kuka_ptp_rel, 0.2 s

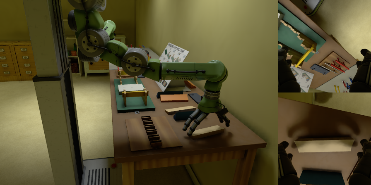R joints 15 6 47 38 144 111 -62, 544 -318 803, 0 0 -100, -98 -21 0, 126, tips 18 -96 132, 18 96 133, -18 96 133, -18 -97 133. L joints 66 -53 56 116 54 -139 -62, 178 416 927, 7 16 -98, -65 76 8, 126, tips 18 96 132, 18 -96 133, -18 -96 132, -18 96 133. Torso joints 740. Base. Camera 148 -983 1259, 14 92 -37, 99 -15 0

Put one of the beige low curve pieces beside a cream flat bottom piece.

R: PTP_REL {A1 -0.15, A2 0.66, A3 -1.83, A4 -0.22, A5 0.91, A6 -2.14, A7 1.20}
